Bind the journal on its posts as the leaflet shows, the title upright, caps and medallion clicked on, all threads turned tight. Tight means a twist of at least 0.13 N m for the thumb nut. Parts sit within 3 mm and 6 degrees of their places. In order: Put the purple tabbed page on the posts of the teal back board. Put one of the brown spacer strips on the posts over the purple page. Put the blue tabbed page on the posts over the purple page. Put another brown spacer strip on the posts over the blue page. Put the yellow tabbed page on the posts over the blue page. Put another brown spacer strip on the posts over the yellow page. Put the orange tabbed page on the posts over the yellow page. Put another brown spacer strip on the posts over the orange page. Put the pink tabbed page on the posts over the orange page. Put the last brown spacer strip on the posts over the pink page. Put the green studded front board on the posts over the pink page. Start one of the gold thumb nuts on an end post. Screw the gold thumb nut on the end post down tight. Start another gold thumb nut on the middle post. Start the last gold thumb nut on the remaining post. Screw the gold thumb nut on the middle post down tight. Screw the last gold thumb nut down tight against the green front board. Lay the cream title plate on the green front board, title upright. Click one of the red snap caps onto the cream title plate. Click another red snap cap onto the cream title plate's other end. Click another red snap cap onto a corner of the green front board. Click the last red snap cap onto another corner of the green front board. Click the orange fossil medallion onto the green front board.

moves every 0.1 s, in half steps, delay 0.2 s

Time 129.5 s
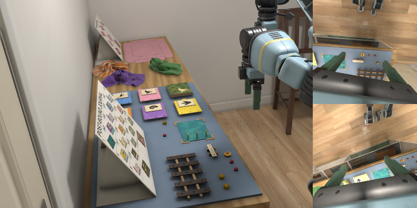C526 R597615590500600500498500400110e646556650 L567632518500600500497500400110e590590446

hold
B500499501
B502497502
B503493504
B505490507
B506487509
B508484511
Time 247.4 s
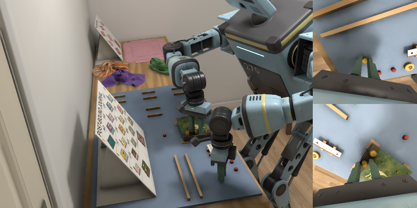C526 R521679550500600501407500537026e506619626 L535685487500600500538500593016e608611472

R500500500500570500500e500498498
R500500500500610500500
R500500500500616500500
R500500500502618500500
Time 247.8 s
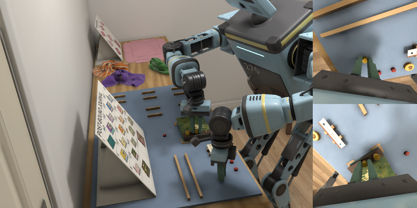C526 R521679550500600500409500542016e506619626 L535685487500600500538500593016e608611472

R500500500502618500500e502502500
R500502500500618500500
R500502500500618500500
R500502500500618500500e500506500
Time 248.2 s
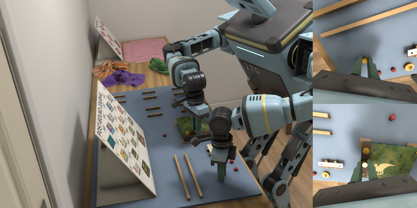C526 R521679550500600500465500594016e506620626 L535685487500600500538500593016e608611472

R500502500500616500500
R500502500500616500500
R500502502500618498500e500508502
R500502502500618498500
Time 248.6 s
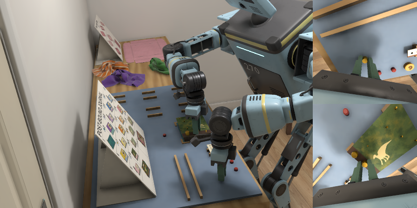C526 R521679550500600500560500580016e506622626 L535685487500600500538500593016e608611472

R500502502502618500500
R500502502502618500500
R500502502502616498500e500506502
R500502502500616498500
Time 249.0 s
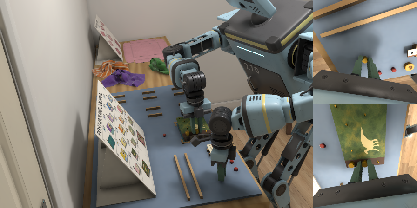C526 R521679550500600500600500504016e507625626 L535685487500600500538500593016e608611472

R500502502500618500500
R500502502502618500500
R500502500502618500500e502508502
R502502500500618500500
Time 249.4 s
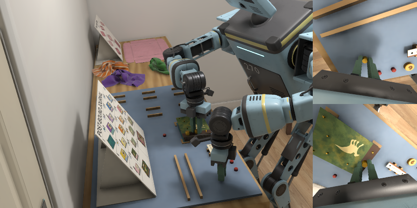C526 R521679550500600500566500425016e507627626 L535685487500600500538500593016e608611472

R502502500500616500500
R502502500500616500500
R502502500500618500500e504514500
R500502500500618498500
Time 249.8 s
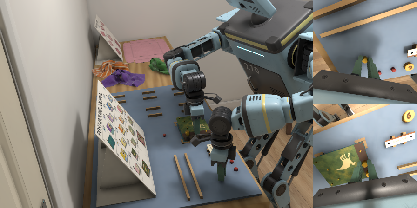C526 R521679550500600500484500401016e508630626 L535685487500600500538500593016e608611472

R500502500500608498500
R500502500500568500500
R500502500500524500500
hold
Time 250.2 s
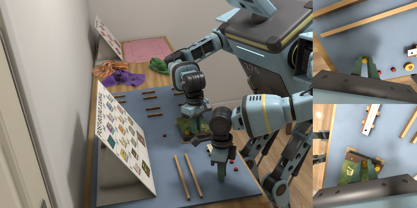C526 R521679550500600500417500444016e509633626 L535685487500600500538500593016e608611472

hold
R500502500500450500510e496488498
R500500500500400500500
R500498498500384500500
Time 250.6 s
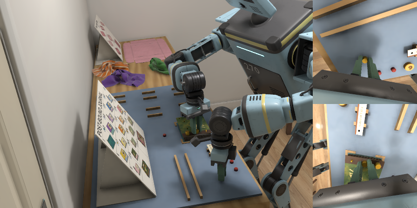C526 R521679551500600500417500444018e508632626 L535685487500600500538500593016e608611472

R500498498500382500500e496482500
R500500500500382500500
R500500500498382500500
R502500500498384500500e496484500
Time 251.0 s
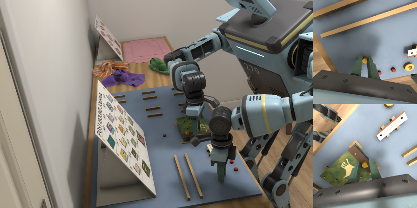C526 R521679550500600501489501401026e508629626 L535685487500600500538500593016e608611472

R500500500500384500500
R500500500500382500500
R500500500500382500500e498486498
R500498500500382500500
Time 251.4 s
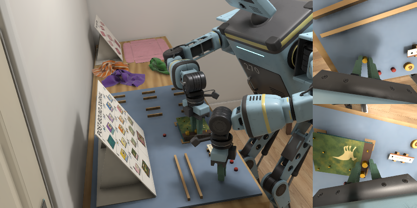C526 R521679550500600500570500429026e507626626 L535685487500600500538500593016e608611472

R500498500500384500500
R500502500500384500500
R500500500500382500500e498486500
R500500500500382500500
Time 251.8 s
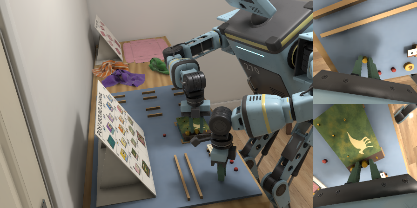C526 R521679550500600500600500499026e507624626 L535685487500600500538500593016e608611472

R500500500498382500500
R500500500498382500500e498492502
R500500500500384500500
R500500500500384500500
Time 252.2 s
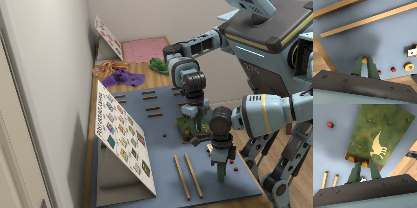C526 R521679550500600500555500584026e506622626 L535685487500600500538500593016e608611472

R500500500500382500500e500492498
R498500500498382500500
R500500500498382500500
R500500500500384500500e500492498
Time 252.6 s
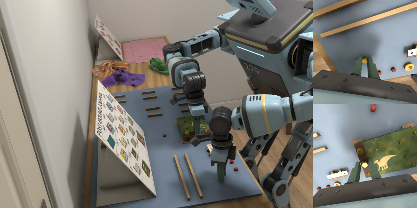C526 R521679550500600501470500595026e506620626 L535685487500600500538500593016e608611472

R500500500500384500500
R500500500498382500500
R500500500498398500483e500494498
R500500500500482500500
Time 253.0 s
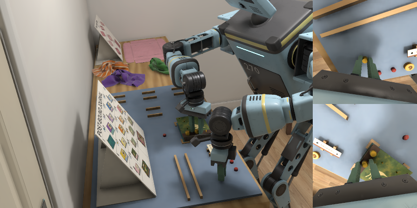C526 R521679550500600501407500537026e506619626 L535685487500600500538500593016e608611472

R500500500500570500500
R500500500500610500500e500502500
R500500500502616500500
R500500500502618500500
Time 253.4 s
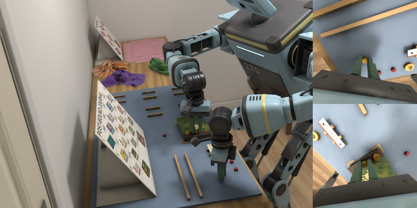C526 R521679550500600500409500542016e506619626 L535685487500600500538500593016e608611472

R500500500500618500500
R500500500500618500500e500502500
R500500500500618500500
R500500500500616500500
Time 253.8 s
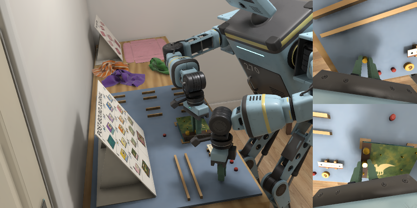C526 R521679550500600500475500597016e506621626 L535685487500600500538500593016e608611472

R500500500500616500500e500506500
R500500500500618500500
R500500500502618500500
R500500500502618500500e502506500
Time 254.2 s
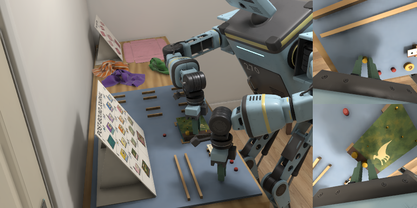C526 R521679550500600500560500580016e506622626 L535685487500600499538500593016e608611472

R500500500500618500500
R500500500500618500500
R500500500500616500500e502508500
R500500500500616500500
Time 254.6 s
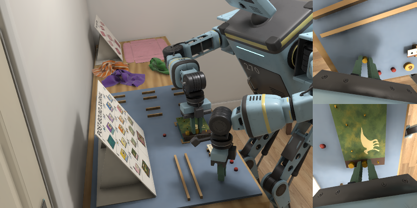C526 R521679550500600500599500515016e507623626 L535685487500600500538500593016e608611472

R500500500500618500500
R500500500500618500500e500508502
R500502500500618500500
R500502500500616500500
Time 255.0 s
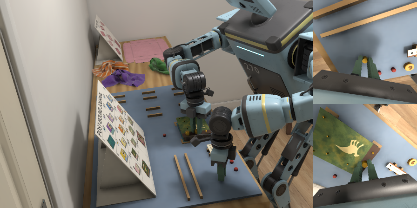C526 R521679550500600500574500433016e507626626 L535685487500600500538500593016e608611472

R500502500500616500500
R500502500500618500500e502512502
R500502500500618500500
R500502500500618500500
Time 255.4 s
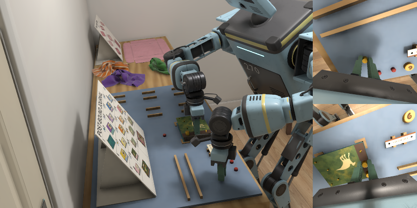C526 R521679550500600500484500401016e508629626 L535685487500600500538500593016e608611472

R500502500500602500510
R500500500500518500500e500500500
R502500500500430500500
R500498500500390500500
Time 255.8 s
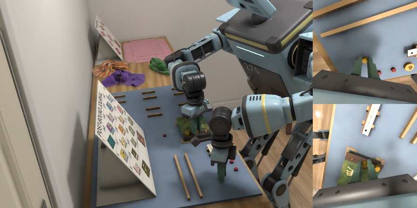C526 R521679550500600500421500439026e508632626 L535685487500600500538500593016e608611472

R500500500500382498500e496482498
R500500500500382500500
R500500500500382500500
R500500500500382500500e496484500
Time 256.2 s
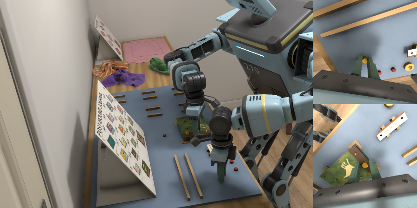C526 R521679550500600501489501401026e508628626 L535685487500600500538500593016e608611472

R500500500500384500500
R500500500500384500500
R500498500500382500500e498488500
R500498500500382500500
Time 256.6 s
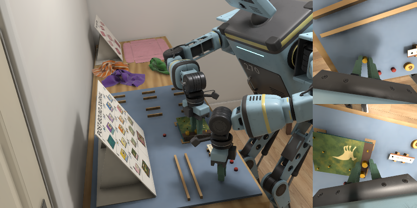C526 R521679550500600501570501429026e507626626 L535685487500600500538500593016e608611472

R500500500500384500500
R500502500500384498500e498488500
R500500500500382500500
R498498500498382500500
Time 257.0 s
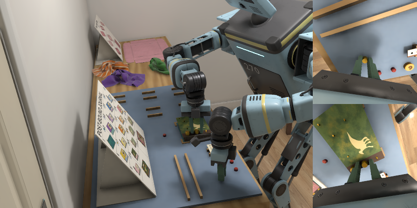C526 R521679550500600500600500499026e507624626 L535685487500600500538500593016e608611472

R500500500500382500500e500492498
R500500500500382500500
R502500500500384500500
R500500500500384500500e500490498
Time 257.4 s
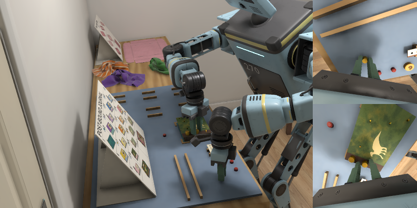C526 R521679550500600501555499584026e506622626 L535685487500600500538500593016e608611472

R500500500498382500500
R500500500498382500500
R500502500500384500500e500492498
R500500500500384500500
